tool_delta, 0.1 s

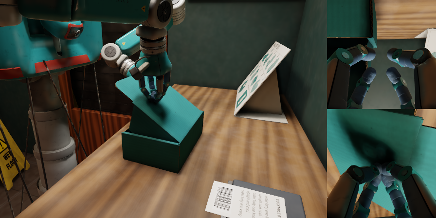R -19 179 566, 3 97 25, -37 -22 90, 0, tips 0 -7 124, 7 0 124, 0 7 124, -7 0 125. L -12 223 748, 78 53 -32, -7 59 81, 25, tips 0 19 123, 20 0 123, 0 -20 123, -19 0 123. Base. Camera 340, 0 35 94, 100 -1 0

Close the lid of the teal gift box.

R503498517500500500499t500505497i493500497m500493497r507500496 L481518497479519499503t500502500i501500500m500499500r498500500 B500500500
